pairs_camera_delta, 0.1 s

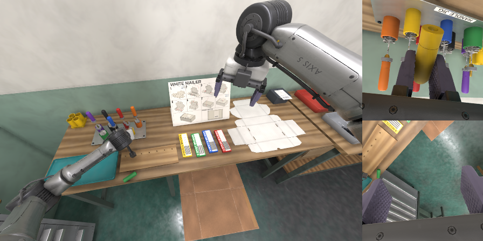R 161 -78 393, 0 65 76, 91 32 -27, 94. L -308 79 728, -28 -2 96, -92 28 -27, 22. Camera 740, 0 -65 -76

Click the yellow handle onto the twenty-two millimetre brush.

R: position x=+0 y=+0 z=+0 | L: position x=-7 y=-50 z=+1 rotation rx=+18.0 ry=-5.7 rz=+4.2 grip=-10
